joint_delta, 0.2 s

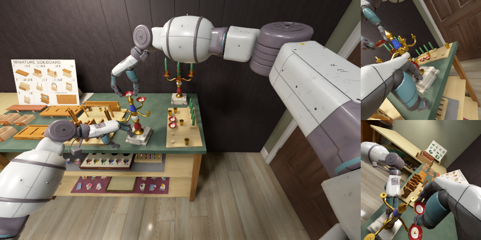R joints 130 34 -100 79 119 -54 -31, 854 -44 252, 1 4 -100, 37 93 4, 43, tips 21 26 153, 33 89 154, 9 89 155. L joints 65 28 -31 94 79 -65 -42, 770 40 43, 13 -34 -93, -29 89 -36, 61, tips 22 -17 153, 30 -99 155, 6 -99 154. Torso joints 417. Base. Head -24 40. Camera 218 -35 560, 70 -32 -64, -41 -91 0

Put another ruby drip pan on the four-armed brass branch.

R489460505484492509508485t500509499i499496499m500495499 L505497487488489490508496t500501500i500500500m500508501 B500500500
